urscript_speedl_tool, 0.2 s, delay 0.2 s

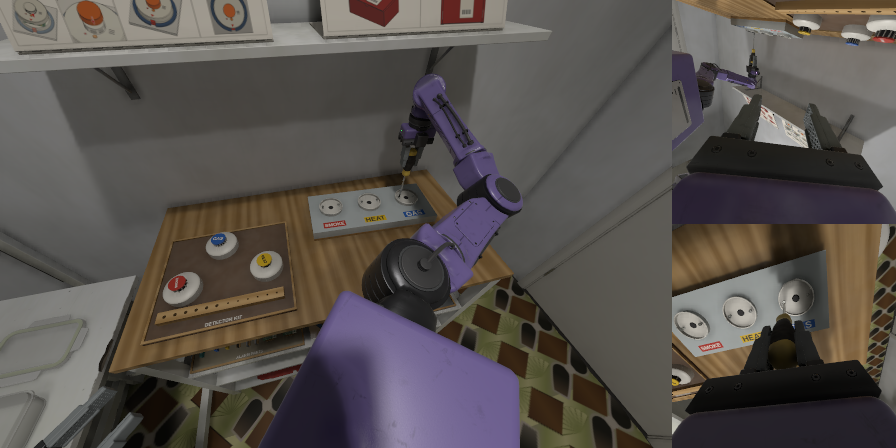R 246 432 653, 0 100 0, 99 0 11, 30. L -344 454 10, 46 6 89, -89 1 46, 60. Base. Head -62 49. Camera 648, 0 76 66, 100 0 0

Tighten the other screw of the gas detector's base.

speedl(in_tool([-0.002, 0.006, 0.002, 0.01, -0.02, 1.86]), a=5) # right
rq_move(199) # right
speedl(in_tool([0.000, 0.000, 0.000, 0.00, 0.00, 0.00]), a=5) # left
rq_move(91) # left
set_base([0.000, 0.000, 0.00])
set_head([0.00, 0.00])
